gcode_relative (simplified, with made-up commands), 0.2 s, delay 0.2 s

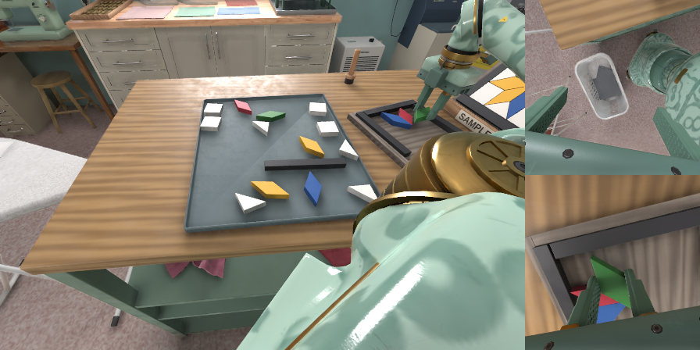R 146 -742 982, -1 0 -100, -87 49 1, 32. L 385 76 1161, 1 -1 -100, -97 -26 0, 110. Base. Head -50 48. Camera 142 -61 1309, 43 -51 -74, -77 -64 0

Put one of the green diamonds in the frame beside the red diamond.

T1 G91 G1 X-0.2 Y0.5 Z-3.8 A0.0 B0.0 C0.0 S21.7
